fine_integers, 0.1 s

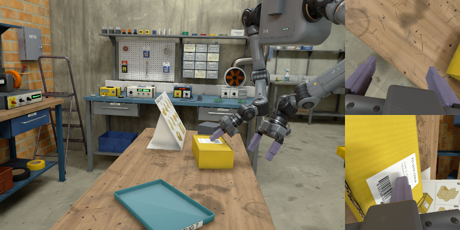R 378 -46 98, 73 -25 -64, 61 -20 77, 0. L 357 280 132, 50 -2 -86, -1 -100 1, 94. Base. Camera 1071 1101 482, -38 -90 -20, -93 38 3
37802,-4640,9843,19073,13670,6348,0,35713,27957,13245,30202,-89,8123,9400,0,0,0

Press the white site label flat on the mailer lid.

37924,-4685,9897,19099,13711,6321,0,35725,27984,13234,30203,-92,8127,9400,-9,1,0
